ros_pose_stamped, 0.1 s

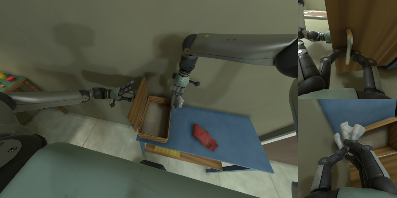R 597 -63 245, 0 0 -100, -97 25 0, 0, tips 0 -10 144, 23 0 146, 0 7 148, -23 -2 146. L 496 196 251, 19 -98 -7, 0 7 -100, 3, tips 0 11 145, 23 -103 129, 0 -9 146, -23 -101 131. Base. Camera 129 20 727, 60 14 -79, 23 -97 0
right_pose: {position: {x: 0.5973, y: -0.0633, z: 0.2450}, orientation: {x: -0.611, y: 0.792, z: -0.002, w: 0.000}}
right_gripper: {position: 0.0000}
right_thumb: {thumb_x: 0.0000, thumb_y: -0.0097, thumb_z: 0.1443}
right_index: {index_x: 0.0230, index_y: -0.0002, index_z: 0.1458}
right_middle: {middle_x: 0.0000, middle_y: 0.0069, middle_z: 0.1483}
right_ring: {ring_x: -0.0230, ring_y: -0.0019, ring_z: 0.1456}
left_pose: {position: {x: 0.4962, y: 0.1959, z: 0.2507}, orientation: {x: -0.064, y: 0.730, z: -0.677, w: 0.069}}
left_gripper: {position: 0.0026}
left_thumb: {thumb_x: 0.0000, thumb_y: 0.0110, thumb_z: 0.1447}
left_index: {index_x: 0.0230, index_y: -0.1026, index_z: 0.1292}
left_middle: {middle_x: 0.0000, middle_y: -0.0093, middle_z: 0.1465}
left_ring: {ring_x: -0.0230, ring_y: -0.1009, ring_z: 0.1308}
base: {forward: 0.0000, left: 0.0000, turn_left: 0.000}

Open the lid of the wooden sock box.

right_pose: {position: {x: 0.6029, y: -0.0185, z: 0.2450}, orientation: {x: -0.656, y: 0.755, z: 0.000, w: 0.002}}
right_thumb: {thumb_x: 0.0000, thumb_y: -0.0077, thumb_z: 0.1438}
right_index: {index_x: 0.0230, index_y: -0.0005, index_z: 0.1457}
right_middle: {middle_x: 0.0000, middle_y: 0.0013, middle_z: 0.1461}
right_ring: {ring_x: -0.0230, ring_y: -0.0017, ring_z: 0.1456}
left_pose: {position: {x: 0.4960, y: 0.1958, z: 0.2508}, orientation: {x: -0.063, y: 0.730, z: -0.677, w: 0.069}}
left_gripper: {position: 0.0021}
left_thumb: {thumb_x: 0.0000, thumb_y: 0.0109, thumb_z: 0.1445}
left_index: {index_x: 0.0230, index_y: -0.1029, index_z: 0.1294}
left_middle: {middle_x: 0.0000, middle_y: -0.0096, middle_z: 0.1460}
left_ring: {ring_x: -0.0230, ring_y: -0.1028, ring_z: 0.1289}
base: {forward: 0.0000, left: -0.0001, turn_left: 0.000}
